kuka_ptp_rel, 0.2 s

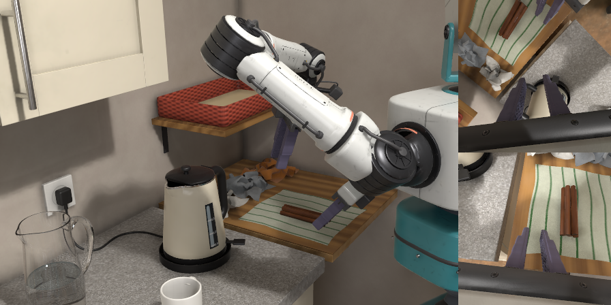R joints 37 8 -68 120 8 -99 -127, 413 65 52, 58 25 -78, 39 -92 0, 22. L joints 143 39 -125 122 -74 70 -35, 436 179 243, 34 5 -94, -91 29 -31, 34. Torso joints 404. Base. Camera -550 855 672, 83 -45 -33, -49 -87 -4

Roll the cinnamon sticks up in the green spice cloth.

R: PTP_REL {A1 -0.62, A2 -0.36, A3 -0.72, A4 -1.33, A5 -0.11, A6 0.53, A7 0.26}
L: PTP_REL {A1 -0.49, A2 -2.25, A3 -1.98, A4 -1.20, A5 -0.92, A6 -2.39, A7 8.42}
